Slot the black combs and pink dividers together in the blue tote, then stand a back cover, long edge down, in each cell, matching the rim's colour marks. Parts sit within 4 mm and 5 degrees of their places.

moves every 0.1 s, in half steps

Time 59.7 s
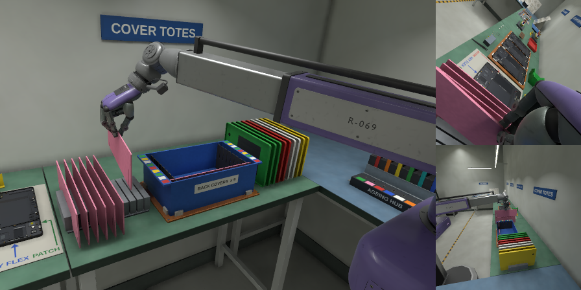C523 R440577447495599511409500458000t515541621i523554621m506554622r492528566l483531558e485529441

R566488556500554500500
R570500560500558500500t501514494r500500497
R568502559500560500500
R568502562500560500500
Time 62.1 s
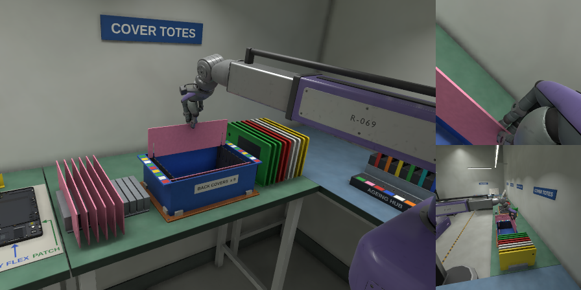C523 R487584490510599505447501585000t515541621i523554621m506554622r492528564l483531557e517533447

R501530499
R503532497
R503528500
R501522499
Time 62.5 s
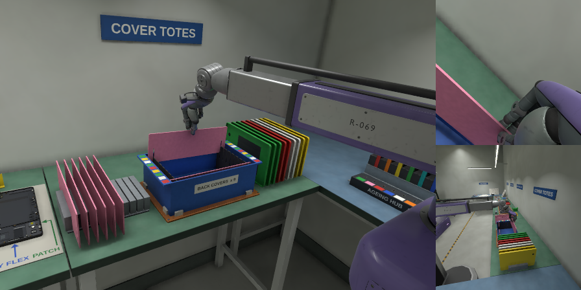C523 R488590490510599505447501585000t514541621i523554621m506554622r492528564l483531557e517539447

hold
hold
hold
R499508499
R499516499499500499500
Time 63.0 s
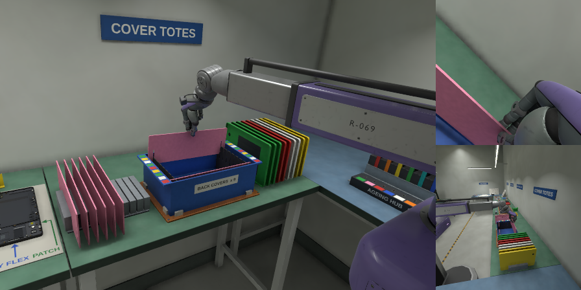C523 R487591490510599505447501585000t514541621i523553621m506554622r492528564l483531557e517540447

R500524500
R500528500
R500530500
R500532497501500501500
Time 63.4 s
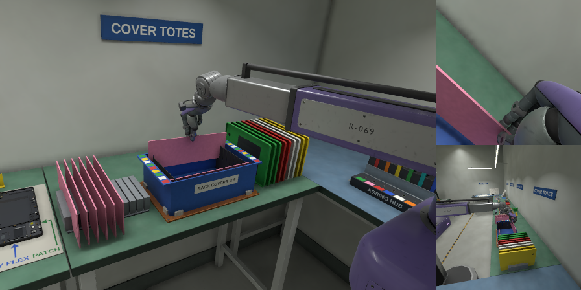C523 R487596490511599505447502585000t514540621i523553621m506554622r492528564l483531557e517544447

R501538499510500507500
R503544497518500513500
R503548494522500514500
R503546494522500514500
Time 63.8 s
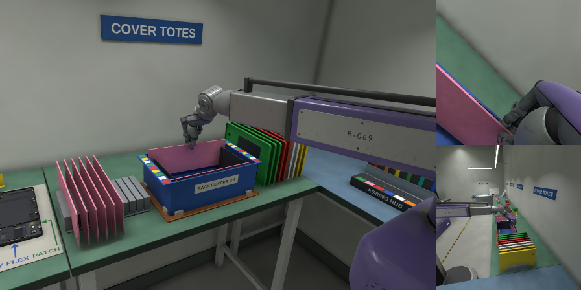C523 R487603490504599515447490584000t514541621i523553621m506554622r492528564l483531557e520553443

R501540496515500510500
R501532499508500506500t502510496i500496499m499494497r500501499
R501520499t501503499i500499500m500498499r500500499
R503508497t500499500i499500500m501500500r500499500
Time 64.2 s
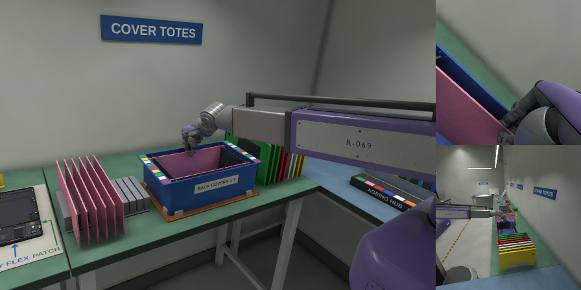C523 R487609489500597522448481583000t514540621i523554621m506554622r492528564l483531557e522561439

R503502497i499501500m500501500r500499500
Rt500499500m500501500
Rt500499500i500501500
Rt500497500i500502501m500503500r500501500
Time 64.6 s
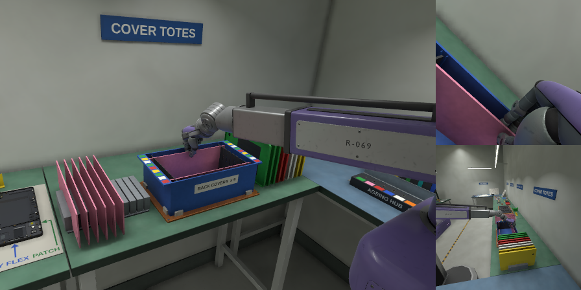C523 R487609489500597522448481583002t514539621i523556621m506556622r493528565l483531557e522561439

R503500500t500496500i500503501m500505500
Rm500506500
Rr500500499
R501490501m500506501
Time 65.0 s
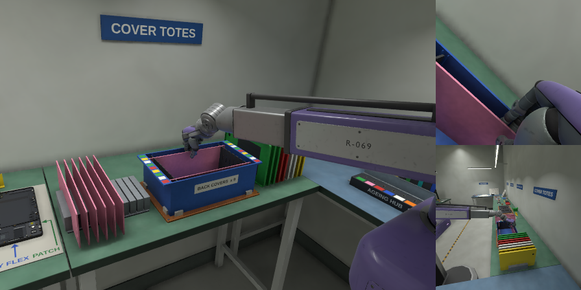C523 R487609489500597523448481583008t514535621i523559622m506557621r493528565l483531557e523561439

R501472501m500506502
R493456493499492499500t501501500i501501500r499503513l499501514
R479448478499480499500t502506499i501499500m500499500r499503512l499501513
R460458461499464496500t502511496i500496499m500494498r499502505l500501507
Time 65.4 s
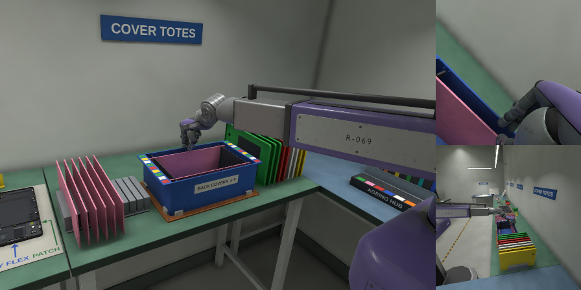C523 R484601486499598522441482578007t515538621i523558622m506561622r492531576l482531568e522555438

R443476447499452493500t500500501i500499500m500498501r499501503l500501504
R432490438499442493500t500496501m500502501
R429496435497440494500t500501500i500498499m500501500r500500501l500501502
R427496434497438494500t500498501i501501500m500499500r500500501l500501501
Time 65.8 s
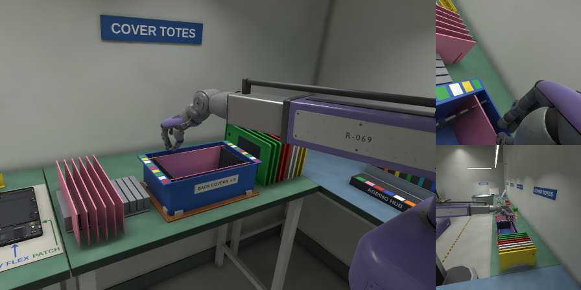C523 R470600474496598520414486550003t515540621i523556621m506560622r491531578l482532570e518551436

R427498434497438494500t500501500i501500500m500499500
R430498434499440493500t501505498i500498500m500497499r500500497l501500499
R430498434496440493500t502512495i499494498m500494497r500499496l502499496
R427496434496438493500t502513494i498493498m500493497r500499496
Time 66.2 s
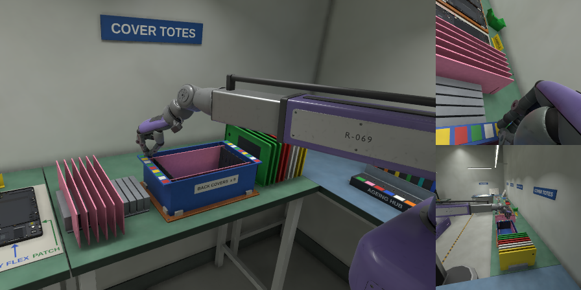C523 R456599461494598517401492511000t516545619i523554621m506556620r492531576l482532567e507550436

R430496437497440494500t499493503i500504501m500501502r500500502l500501502
R429496435497440494500l500501502
R427496434496440493500l500501502
R430500437497440491500l500500502
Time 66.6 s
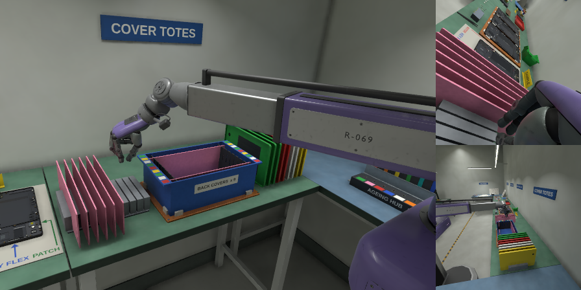C523 R441599448493599513405497470005t515538622i523558622m506558623r492531578l482532569e492548438

R437508441499444493500
R450518454497456494500
R472528474497476497500
R490528487499490499500
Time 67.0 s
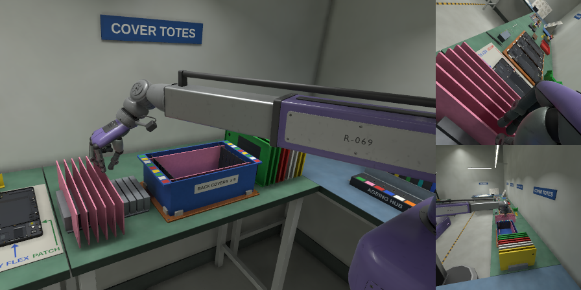C523 R432604440494599511416500447006t515537622i523558622m506558623r492531579l482532570e478550438

hold
R501502499
R503498500499500501500
hold
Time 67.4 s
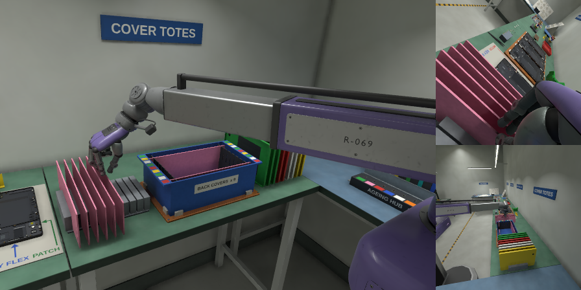C523 R432605439493599510416500446006t515537622i523558622m506558623r492531579l482532570e477552438

hold
R501508501
R500518503t500502500i500499500m500498500
R500524503t500506500i500496499m500495500
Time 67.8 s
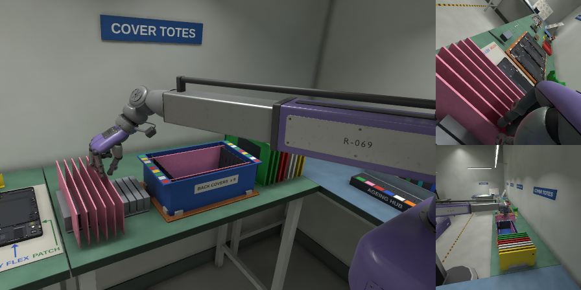C523 R431607440493599510416500446004t515538622i523558622m506557623r492531579l482532570e477554439

R501520501m500495500
R503512500t500503500i500496499m500497500
Rt500502499i500501500m500498499
Rt501508496i499498499m500495497r500500498l500500499
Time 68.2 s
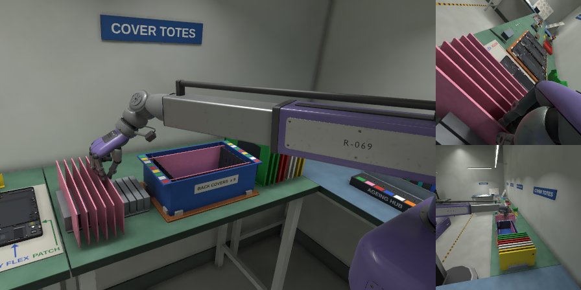C523 R431610440493599510416500446000t515540623i524556621m506555624r492531578l482532570e477557439

Rt502515494i499495499m499492496r500499496l501499497
Rt502518492i498492498m499490495l502499496
Rr500499496l502499496
Rr500499496l502500496
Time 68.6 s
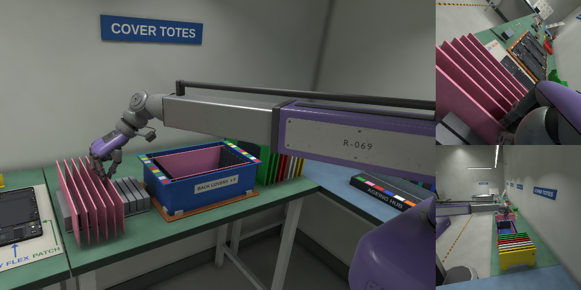C523 R431610440493599510416500446000t515541622i523554621m506554623r492530574l483531565e477557439

R503488500i499494498r500499496l501499496
R503472500r500499496l501499496
R503448500r500499496l500499496
R503422500r500499496
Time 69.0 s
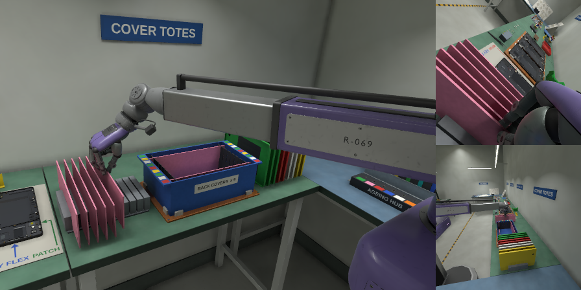C523 R431603440493599510416500446000t515541622i523554621m507554623r492529570l484530560e477553439

R503404500r500499496
R501394499r500499496l500501499
R510396504500506500500
R522404514500516500500
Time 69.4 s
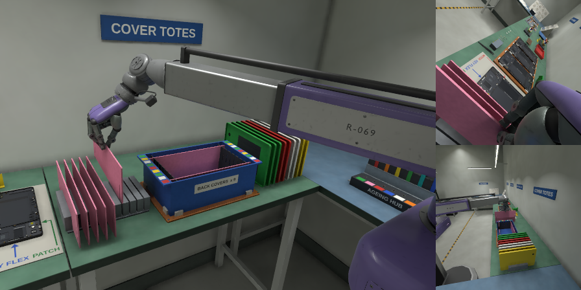C523 R432583441494599510414500448000t515541622i523554621m507554623r492528567l483530558e478536439

R543428530500530500500r500500497l500501499
R560464545500544500500
R574492553500554500500
R578502558500560500500
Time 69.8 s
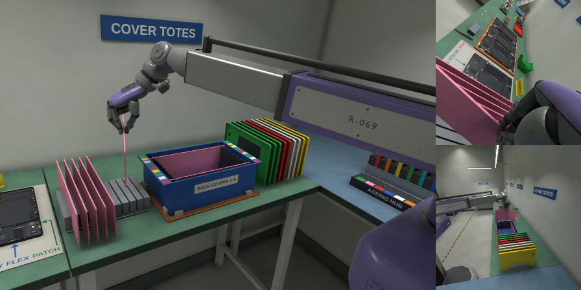C523 R444577450497599511403500477000t515541622i523554621m507554623r492528565l483531557e490528439

R580502559500560500500
R580502559501560499500
R580502559501560499500
R578500558501560499500
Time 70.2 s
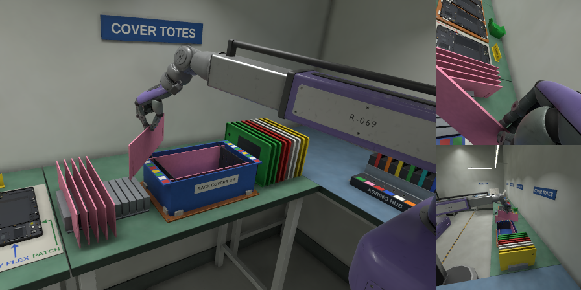C523 R460578462502599511402500518000t515541622i523554621m507554623r492528565l483531557e504529438

R580500559501560499500
R581502561501562499500
R580502559503560500500
R580502559501560499500
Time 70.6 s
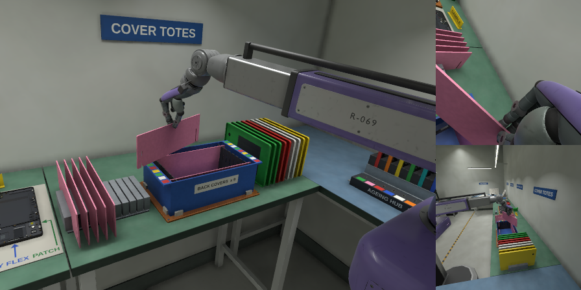C523 R476578473506599510418500557000t515541622i523554621m507554623r492528565l483531557e515529438

R576502558501558499500
R569502553501552499500
R556500543501542499500
R541500530501530499500
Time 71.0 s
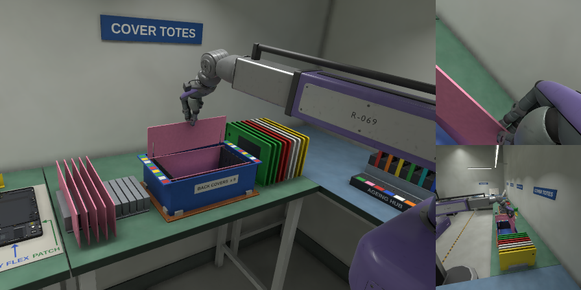C523 R488579483509599507441500581000t515541622i523554621m507554623r492528565l483531557e520530441

R525500517501520499500
R513500507
hold
hold
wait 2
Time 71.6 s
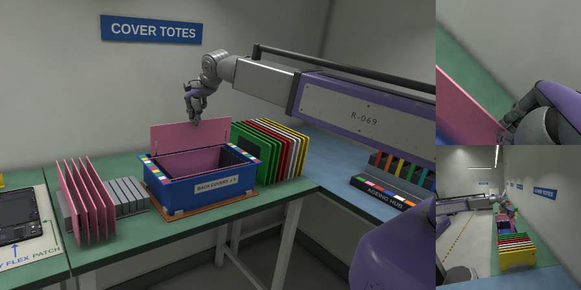C523 R490579485510599507446500584000t515541622i523554621m507554623r492528565l483531557e521530442

R504506499
R504514499499498501500
R503522500
R503524500
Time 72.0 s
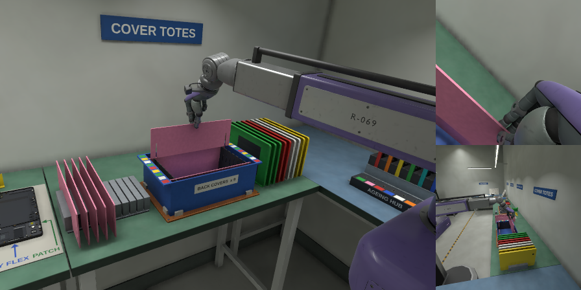C523 R490582485510599506445500584000t515541622i523554621m507554623r492528565l483531557e521532442

R503526500
R503530500
R503532500
R501528499
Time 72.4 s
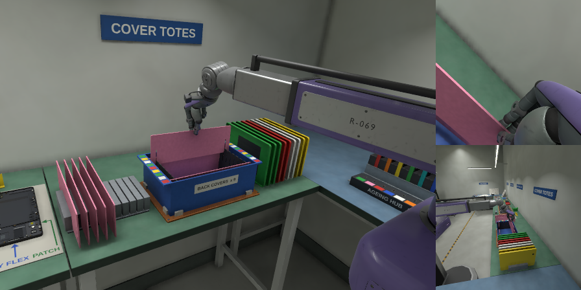C523 R490588485510599506445500584000t514541622i523554621m506554623r492528565l483531557e521538442

R501518499
R501508499
hold
hold
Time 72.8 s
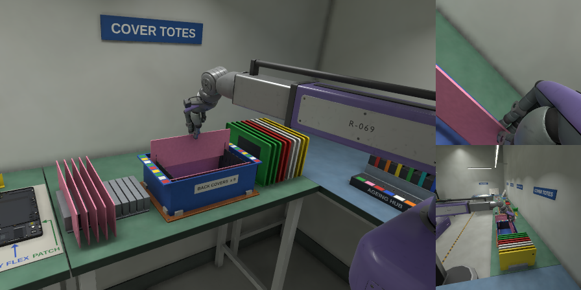C523 R490591485510599506445500584000t515541622i523554621m506554623r492528565l483531557e521540442

hold
R503506500501500501500
R501514501
R503520500
R503524500
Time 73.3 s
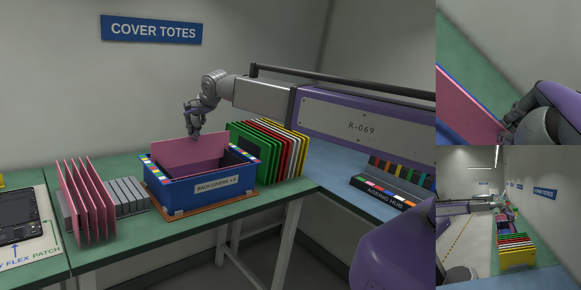C523 R490593485509599507445499584000t515541622i523554621m506554623r492528565l483531557e521542442

R501526499501500501500t503516493r500501498
R501530499
R501534499507500504500
R503540497511500509500
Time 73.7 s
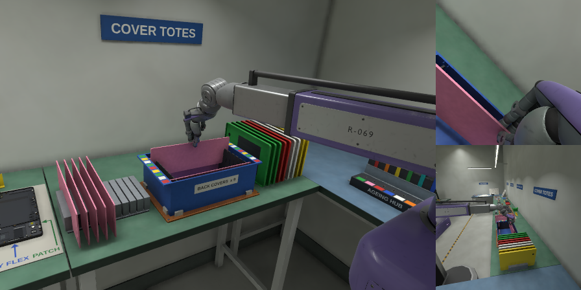C523 R490599485508599509445497584000t515541622i523554621m506554623r492528564l483531556e522547441

R503544494513500510500
R501542496513500510500
R501536499508500506500
R501530499t503512495i500496499m499493497
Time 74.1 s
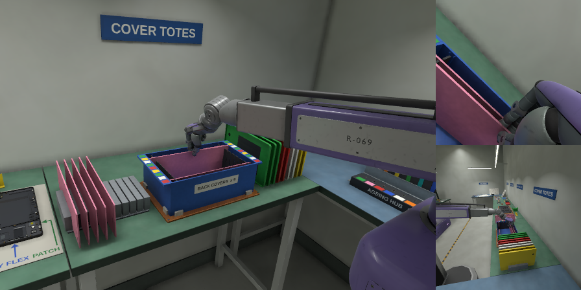C523 R490607485503599516446488583000t514541622i523554621m507554623r492528564l483531556e524557437

Rt501504499i500499500m500497499
R501504499t500499500i500501500m500501500r500500501
Rr500500501
R503498497t500499500r500500499
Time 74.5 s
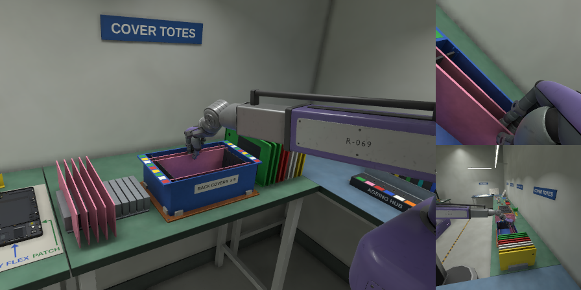C523 R490609485503599517446487583001t514539622i523556621m506556623r492528565l483531557e525558437

Ri500501500m500501499r500500499
Rt500497500i500503501m500503500
Rt500495499i500506501m500506499r500500503l500500504
Rt500495500m500505500r500499505
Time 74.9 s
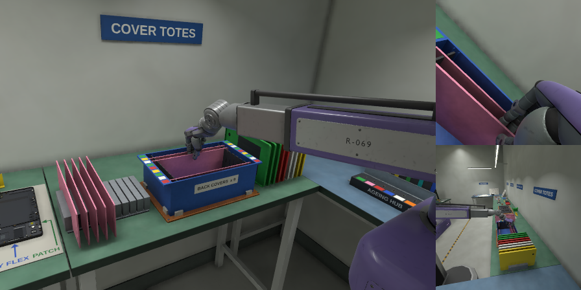C523 R490609484503599517446487583009t514536622i523560622m506560623r493528566l483531559e525558437

Ri500502501m500503500r499502508l500500509
R501490501t501499500r499501506l500499507
R501474501l500501507
R493458493501492499500t501503500i500497499m500498500r499502505l500502506
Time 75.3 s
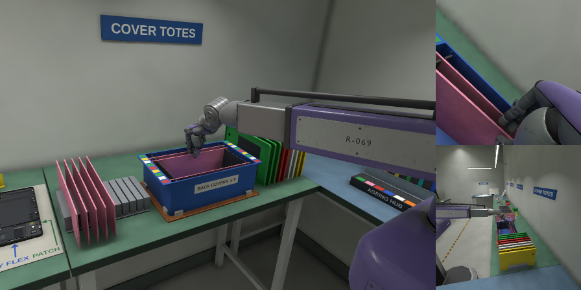C523 R490606484503599517445487583012t515534622i523561623m506561623r492529574l482531567e525557437

R476448478501480499500t501505499i500498500m500498500
R455458463500466497500t500501500i501500500m500499500
R436476448499452496500t499500500i501500500m500498500
R422492440499444496500t499500500i500502500m500499500l500500501
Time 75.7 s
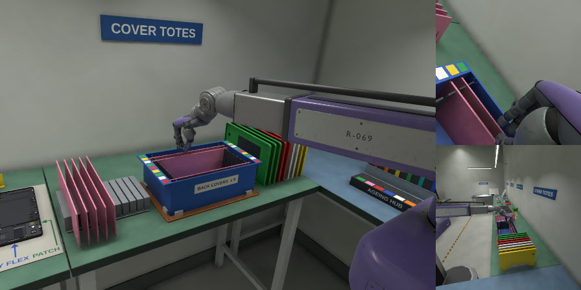C523 R480599476501598517426489566007t515537622i524560622m506559623r491531578l482532570e522550435

R419498437499440496500t501507498i499498500m500496499r500499498l500500499
R417498435499440496500t500500501i500502500m500499500r501500500l500500501
R419498437497440497500t500499501i500499500
R419498437497440497500t500498500i500502500
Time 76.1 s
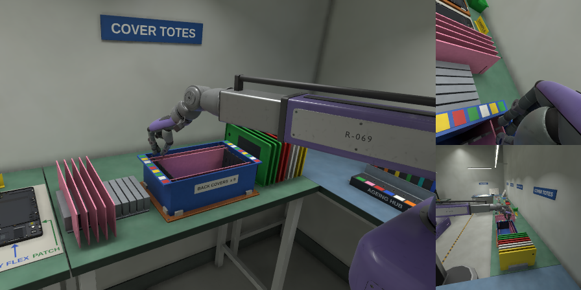C523 R463599464498599516405493531005t515538622i524560622m506557623r492531578l482532570e512549434

R419498437497438497500t500498500i500498499m500501500r499500500
R419498437499438496500t500499500r499500500
R417498435499438496500
R419498437497440494500i500499500
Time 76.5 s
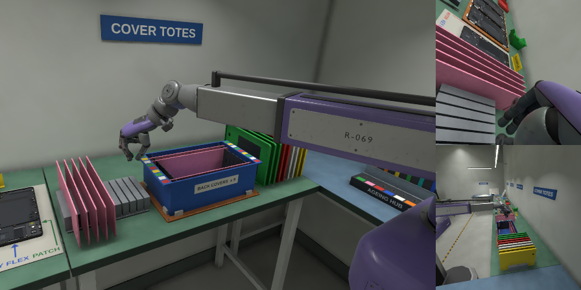C523 R446599451495599515401497489006t515537622i524558622m506558622r491531578l481532570e498548435

R417496435496440496500i500498500
R422500440496442496500
R426508444497446497500i500501500
R444520457497458497500i500501500
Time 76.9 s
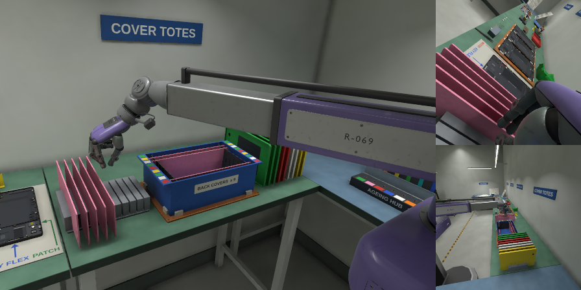C523 R430600439494599511412500452006t515537622i524558622m506558622r491532578l481532571e480548436

R468530473499474499500
R490528490
R499514496
R501500499500500500500
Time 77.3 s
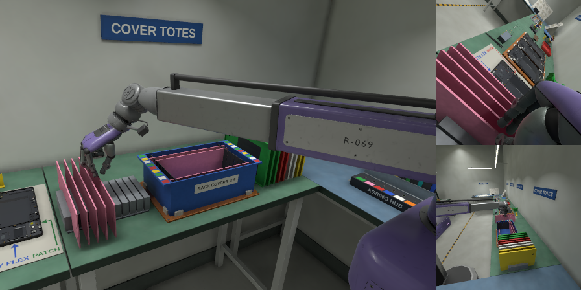C523 R427605437493599510416500446006t515537622i524558622m506558623r491532578l481532571e473552436

hold
hold
R501506501
R500514503
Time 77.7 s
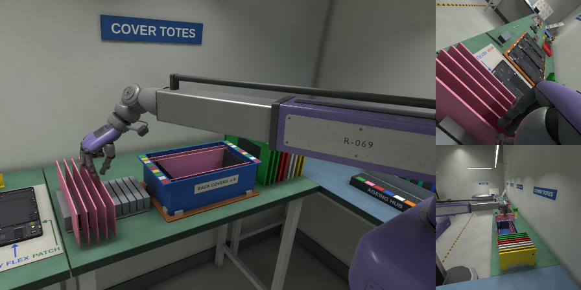C523 R427606437494599510416500446006t515537622i524558622m506558623r491532578l481532571e473552436

R500518503
R501514501t500502500i500505501m500499500
R503514500t500505500i500502501m500496500
R503512500
